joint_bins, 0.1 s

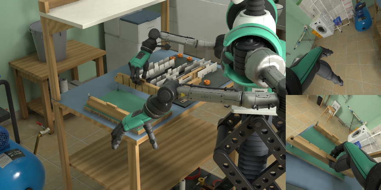R joints 20 37 -10 93 68 -77 -49, 490 -259 926, 3 1 -100, 51 86 3, 15, tips 15 32 124, 24 61 125, 6 62 126, -10 43 56, -22 42 51. L joints 88 119 -90 129 82 -50 13, 336 449 1069, 0 0 -100, -100 0 0, 96, tips 15 12 123, 21 -106 124, 4 -106 125, -13 -107 122, -28 -104 102. Torso joints 352. Base. Camera 46 1548 1833, 21 -86 -47, -98 -22 -3

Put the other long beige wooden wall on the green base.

128 128 128 128 128 128 128 0 128 128 128 128 128 128 128 128 128 128 128 128 128 128 128 128 128 128 128 128 128 128 255 128 128 128 128 128 128 128 128 128 128 128 128 128 128 128 128 128 128 128
